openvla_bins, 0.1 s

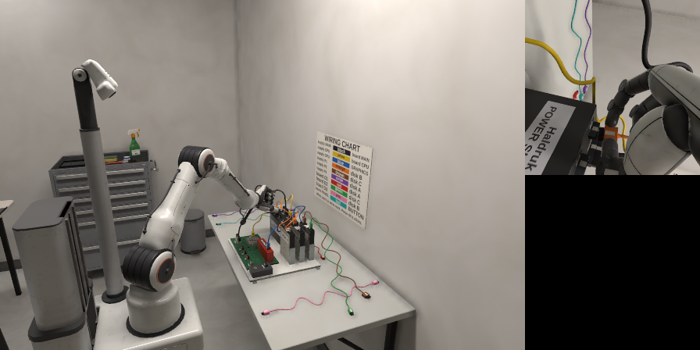R 79 171 1677, 82 36 45, -33 -34 88, 6, tips 25 47 155, 33 84 157, 9 64 89, -14 61 79, -31 59 72. Base. Camera 814, -1 -96 -29

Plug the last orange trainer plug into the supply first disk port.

128 128 128 127 129 128 0 128 129 128 128 128 128 128 128 128 128 128 128 128 128 128 128 128 128
